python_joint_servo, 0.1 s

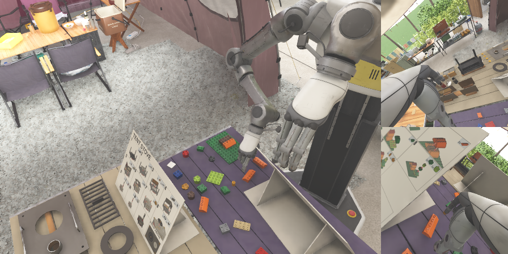R joints -5 50 -61 122 -19 -60 75, 359 -230 77, 0 0 -100, 100 8 0, 50, tips 11 5 134, 16 97 136, 7 47 80, -11 44 71. L joints 91 44 -59 110 67 -97 80, 659 45 624, 0 0 -100, -100 0 0, 104, tips 9 10 133, 25 -112 135, 7 -113 135, -11 -113 131. Torso joints 841. Base. Camera 1090 192 1057, -51 -54 -67, -68 73 -7
right.servo_j([-0.084, 0.875, -1.062, 2.122, -0.326, -1.041, 1.302])
right.gripper.move(0.050)
right.move_thumb(0.011, 0.005, 0.134)
right.move_index(0.016, 0.097, 0.136)
right.move_middle(0.007, 0.047, 0.080)
right.move_ring(-0.011, 0.044, 0.071)
left.servo_j([1.593, 0.776, -1.036, 1.912, 1.163, -1.696, 1.396])
left.gripper.move(0.104)
left.move_thumb(0.009, 0.010, 0.133)
left.move_index(0.025, -0.112, 0.135)
left.move_middle(0.007, -0.113, 0.135)
left.move_ring(-0.011, -0.113, 0.131)
torso.move(0.841)
base.move(0.000, 0.000, 0.000)

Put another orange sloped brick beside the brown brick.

right.servo_j([-0.081, 0.866, -1.061, 2.105, -0.326, -1.032, 1.304])
right.move_ring(-0.011, 0.044, 0.072)
left.servo_j([1.593, 0.776, -1.036, 1.911, 1.163, -1.695, 1.396])
